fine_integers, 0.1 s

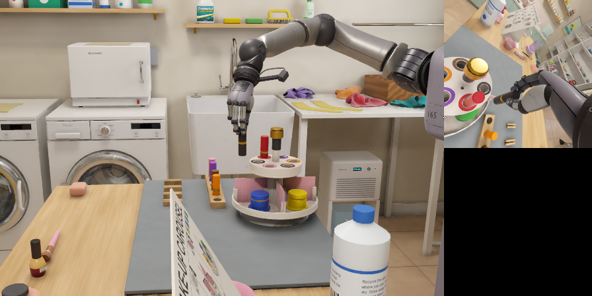R 573 -156 222, 2 1 -100, 67 74 2, 13, tips 13 26 104, 20 53 105, 6 52 105, -8 36 47. Base. Camera 1023 927 486, -33 -91 -26, -94 34 1
57313,-15614,22192,11258,29195,181,1330,1265,2645,10419,2013,5258,10485,560,5213,10546,-838,3565,4720,0,0,0

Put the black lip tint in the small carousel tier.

54851,-12671,23235,8546,30165,230,0,1323,3686,10118,1945,4863,10393,535,4624,10333,-834,3514,4758,-3,-11,-1
